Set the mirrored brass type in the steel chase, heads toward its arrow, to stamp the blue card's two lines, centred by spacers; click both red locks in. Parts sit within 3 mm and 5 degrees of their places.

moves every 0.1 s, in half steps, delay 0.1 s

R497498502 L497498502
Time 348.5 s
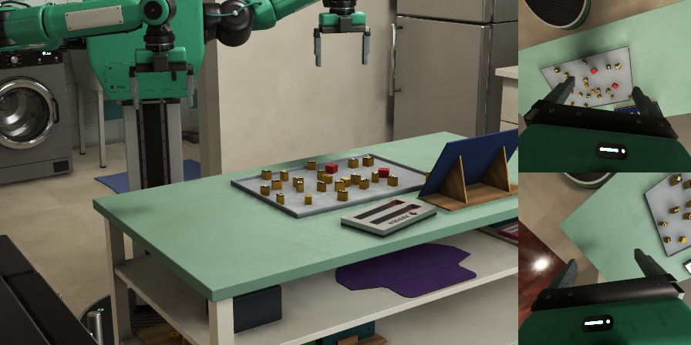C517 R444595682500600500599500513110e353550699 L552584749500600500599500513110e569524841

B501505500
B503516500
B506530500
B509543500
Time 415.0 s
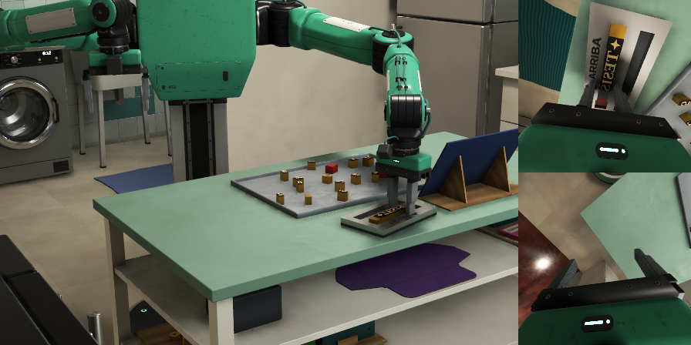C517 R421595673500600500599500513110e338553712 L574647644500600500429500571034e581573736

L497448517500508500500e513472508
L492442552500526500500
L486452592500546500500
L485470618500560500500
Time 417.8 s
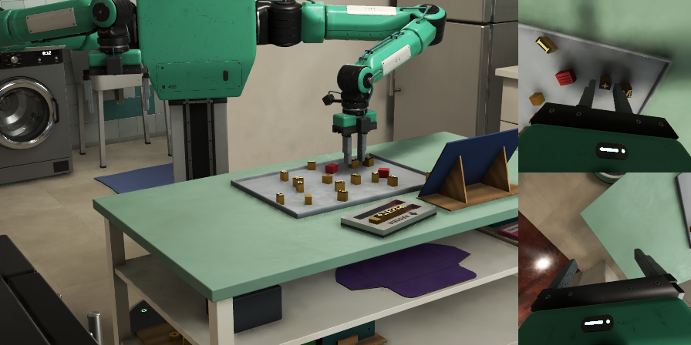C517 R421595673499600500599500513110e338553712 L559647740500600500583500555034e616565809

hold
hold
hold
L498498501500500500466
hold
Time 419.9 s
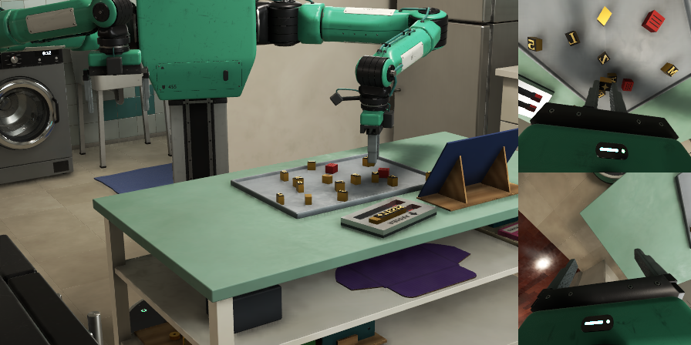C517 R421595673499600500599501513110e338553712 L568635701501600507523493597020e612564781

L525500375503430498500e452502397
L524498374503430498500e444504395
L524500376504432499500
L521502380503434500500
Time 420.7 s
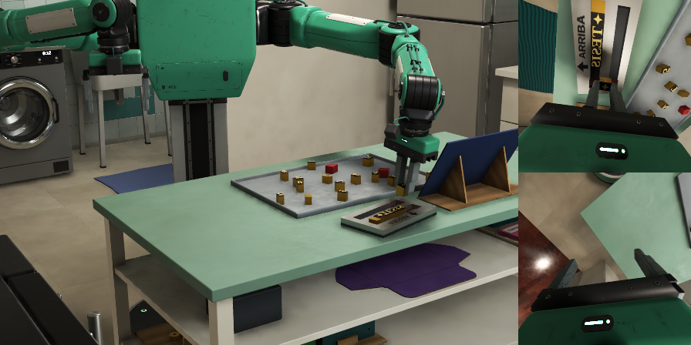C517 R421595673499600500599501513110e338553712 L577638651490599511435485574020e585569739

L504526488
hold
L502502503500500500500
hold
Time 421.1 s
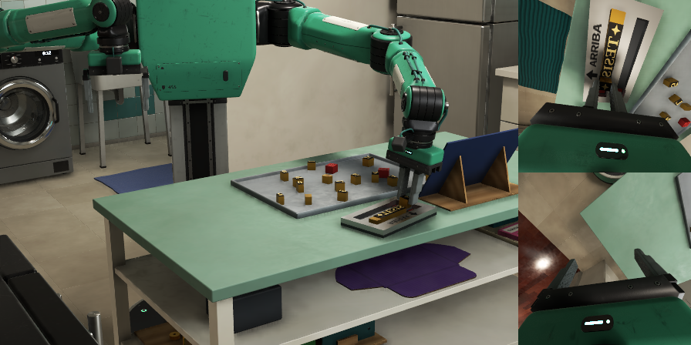C517 R421595673500600500599500513110e338553712 L578642647490599510430486570020e580572735

L498498504
L498500504
L501506504
L501510504
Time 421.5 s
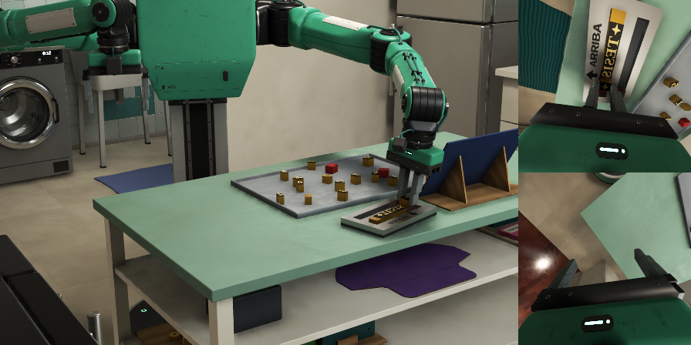C517 R421595673500600500599500513110e338553712 L578643647490599510430486570020e580572734

L500506503
L498502501
L500500500
L501500502497500495500
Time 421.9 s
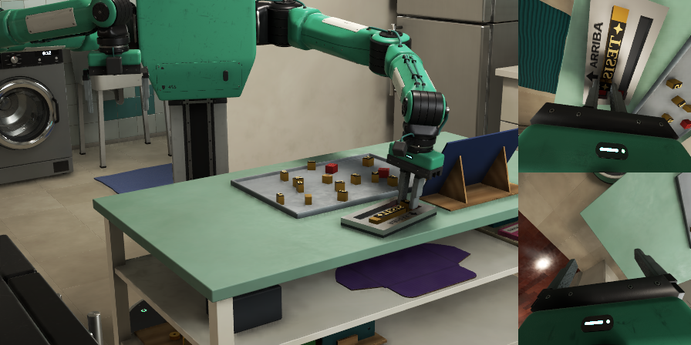C517 R421595673500600500599500513110e338553712 L578645647490599510430486570020e579573734

L501504502490500490500e511492509
L500508503486500488500
L500508503486498488500
L498508501490498490500
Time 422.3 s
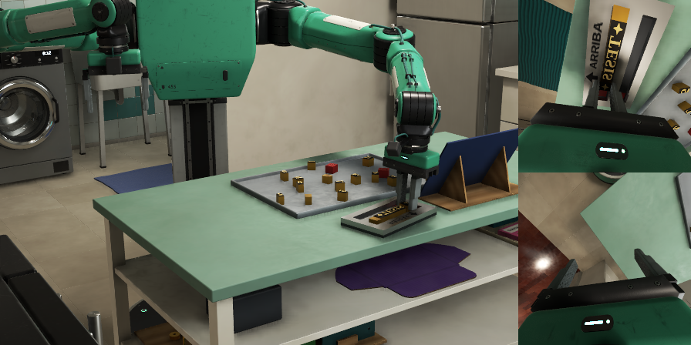C517 R420595673500600500599500513110e338553712 L578646648497600503430496571020e582572737

L497502500495500496500
L494500499
L493498497
hold
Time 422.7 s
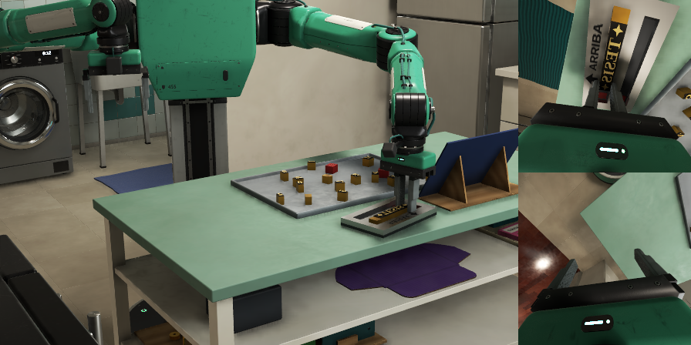C517 R421595673500600500599500513110e338553712 L577647647500600500429500571020e584572738

hold
hold
L497500500500500500514
hold
hold
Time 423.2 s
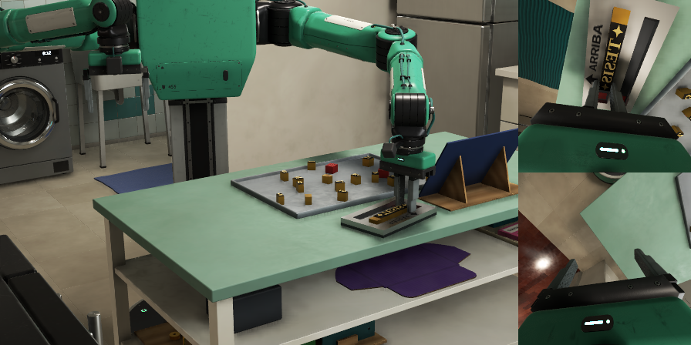C517 R421595673500600500599500513110e338553712 L577647647500600500429500571030e584572738

hold
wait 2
L495484503
L493460505500502500500
L471444515500512500500
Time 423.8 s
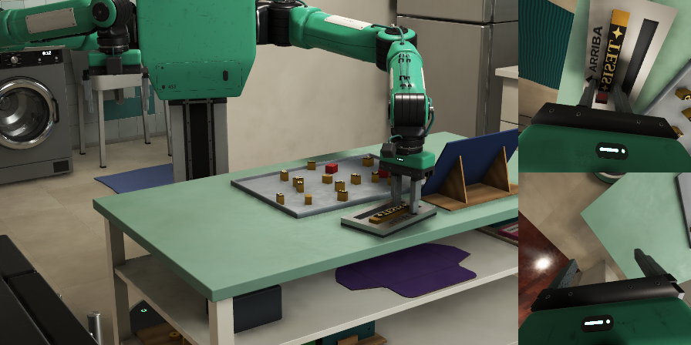C517 R421595673500600500599500513110e338553712 L576646647500600500429500571034e584571738

L435444533500528500500
L407460548500542500500e518476519
L391480554500548500500e511484512
L384494554500550500500e502496503
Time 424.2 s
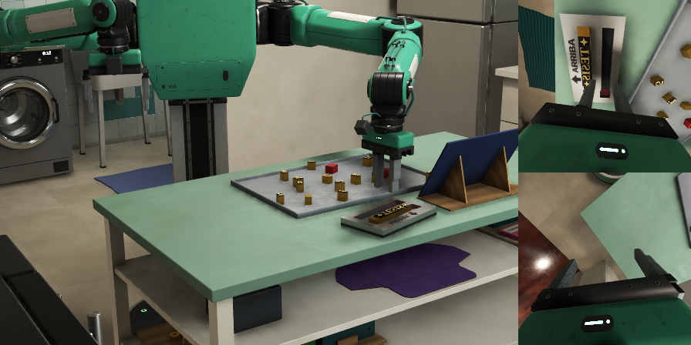C517 R421595673500600500599500513110e338553712 L564636653500600500444500583034e588566742

L385502556500548500500e494500492
L395504552503544500500
L407504545503540500500
L425506535501532502500
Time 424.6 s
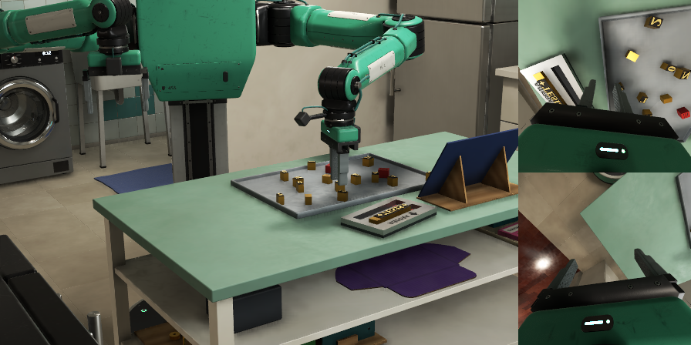C517 R420595673499600500599500513110e338554712 L540636664501600500477500597034e589565742

L445514529501524502500
L467512518500514500500
L486506507500506500500
hold
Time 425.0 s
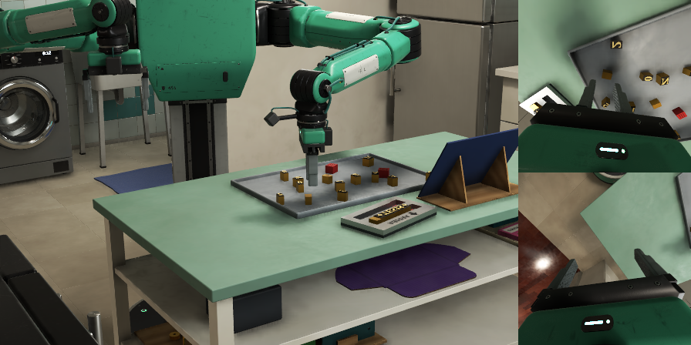C517 R420595673500600500599500513110e338554712 L527638670501600500496500600034e587566740

L501498502
hold
hold
L500512503500502500500
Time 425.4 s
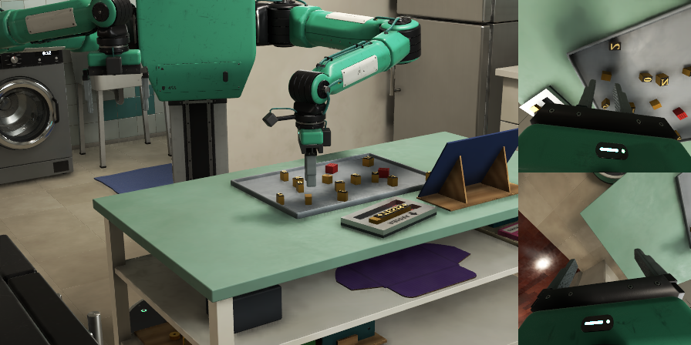C517 R421595673500600500599500513110e338554712 L527638670500600500497500600034e586566740

L498524504500504500500
L498532504e495510496
L498532504
L498524504
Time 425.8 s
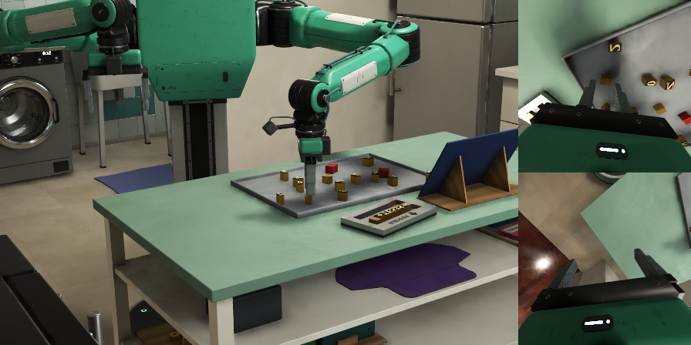C517 R420595673500600500599500513110e338554712 L527644670500600500498500600034e586568739

L500516503
hold
hold
hold
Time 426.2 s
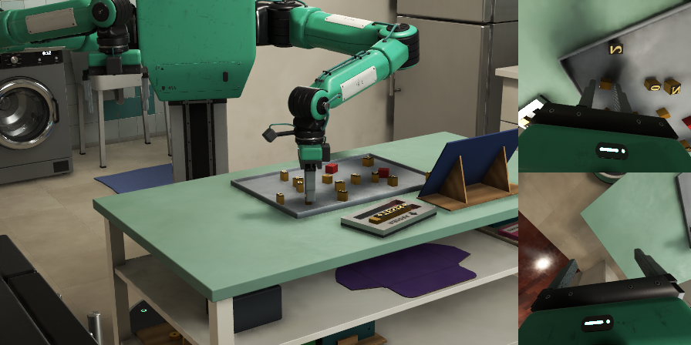C517 R420595673500600500599500513110e338554712 L526647671500600500498500600034e585570739

L500498503498500501466
hold
hold
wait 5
L501486502
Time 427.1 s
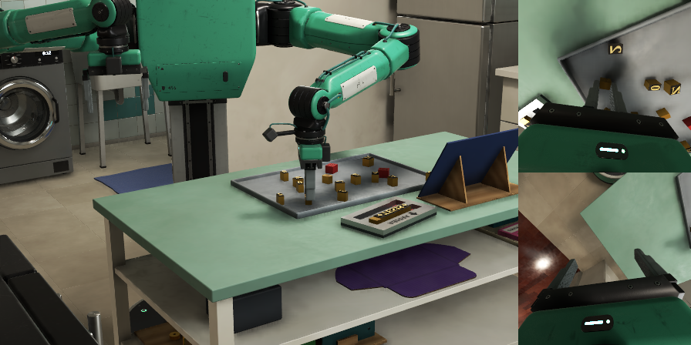C517 R420595673500600500599500513110e338554712 L526647671500600500498500600020e586570740

L503462500
L525446494503490500500
L562448481506474501500
L590462469507464500500e511484512
